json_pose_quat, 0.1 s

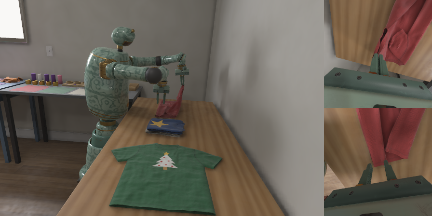R 411 -75 99, -1 0 -100, 100 -2 -1, 33. L 568 210 188, 12 -1 -99, -99 0 -12, 2. Base. Camera 487 -1478 501, -4 95 -30, 100 6 5
{"right": {"position": [0.411, -0.075, 0.099], "rotation": [0.005, -0.713, -0.701, 0.002], "gripper": 0.033}, "left": {"position": [0.568, 0.210, 0.188], "rotation": [0.040, -0.704, 0.707, -0.048], "gripper": 0.002}, "base": [0.000, 0.000, 0.000]}

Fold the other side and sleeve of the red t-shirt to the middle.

{"right": {"position": [0.412, -0.075, 0.100], "rotation": [0.006, -0.713, -0.701, 0.002]}, "left": {"position": [0.602, 0.211, 0.176], "rotation": [0.050, -0.704, 0.706, -0.059], "gripper": 0.000}}
